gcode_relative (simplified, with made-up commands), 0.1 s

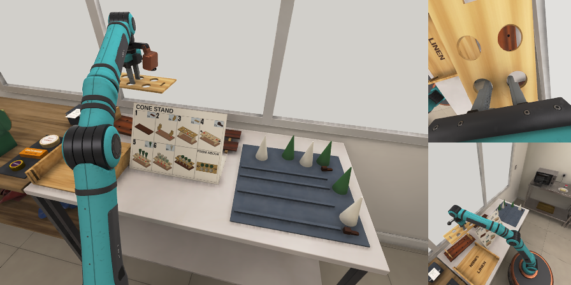R 842 255 309, 0 -1 -100, 100 -6 0, 33. Camera -16 -319 700, 77 18 -61, 24 -97 1

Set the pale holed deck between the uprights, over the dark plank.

G91 G1 X7.4 Y16.8 Z-14.4 A0.3 B-0.1 C-0.8 S21.3
